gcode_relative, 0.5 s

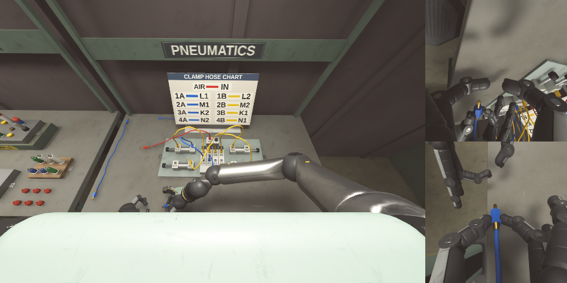R 230 211 93, -17 68 -71, 98 3 -20, 8, tips 0 -14 144, 23 78 145, 0 12 145, -23 78 145. L 226 314 69, 40 -32 -86, 88 39 27, 15, tips 0 17 129, 23 -102 129, 0 -15 131, -23 -102 130. Base. Head 0 57. Camera 122 4 817, 54 0 -84, 0 -100 0

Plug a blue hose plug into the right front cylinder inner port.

T1 G91 G1 X16.5 Y-74.0 Z15.7 A-4.1 B-22.7 C25.0 S0.0
T2 G91 G1 X23.3 Y113.1 Z17.4 A4.5 B15.6 C22.5 S14.8
